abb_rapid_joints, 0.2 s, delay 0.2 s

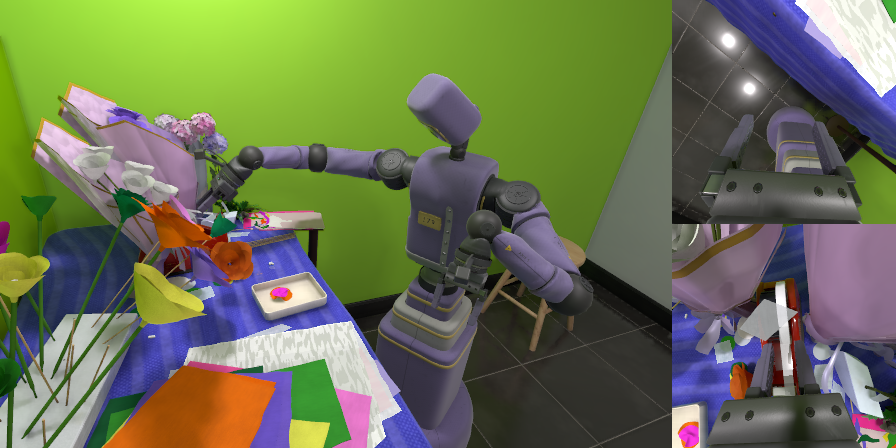R joints 54 83 -32 79 61 -58 -151, 438 -522 157, 63 -39 -67, -53 -85 -1, 23. L joints 64 47 -38 134 66 -116 64, 355 150 120, 34 0 -94, 0 -100 0, 68. Torso joints 227. Camera 1033 314 649, -73 -50 -48, -59 80 6
T_ROB_R: MoveAbsJ [53.6,82.8,-31.7,79.0,61.2,-57.6,-151.0], vmax, fine, tool0;
T_ROB_R: g_MoveTo 23.4;
T_ROB_L: MoveAbsJ [63.8,46.8,-38.4,133.6,65.9,-115.6,64.2], vmax, fine, tool0;
T_ROB_L: g_MoveTo 68.0;
Set_torso [226.6];

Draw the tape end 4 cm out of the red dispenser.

T_ROB_R: MoveAbsJ [52.4,81.5,-32.3,77.6,60.2,-55.2,-150.8], vmax, fine, tool0;
